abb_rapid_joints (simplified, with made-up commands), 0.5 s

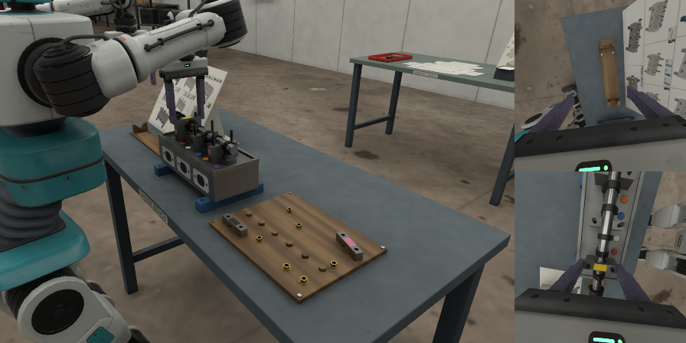R joints 104 5 -99 81 -75 85 -7, 449 37 164, 0 0 -100, -99 15 0, 79. L joints 105 62 -91 102 -80 101 -57, 443 324 215, 0 0 -100, 99 -15 0, 128. Torso joints 359. Base. Camera -178 -865 504, 65 63 -43, 70 -71 1
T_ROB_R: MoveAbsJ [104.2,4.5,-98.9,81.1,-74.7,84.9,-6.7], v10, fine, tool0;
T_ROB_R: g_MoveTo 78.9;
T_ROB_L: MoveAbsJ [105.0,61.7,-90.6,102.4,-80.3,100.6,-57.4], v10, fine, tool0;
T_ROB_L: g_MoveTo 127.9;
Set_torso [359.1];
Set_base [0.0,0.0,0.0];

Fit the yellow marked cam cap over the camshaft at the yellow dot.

T_ROB_R: MoveAbsJ [104.1,4.6,-98.9,81.2,-74.8,84.8,-6.7], v10, fine, tool0;
T_ROB_R: g_MoveTo 93.9;
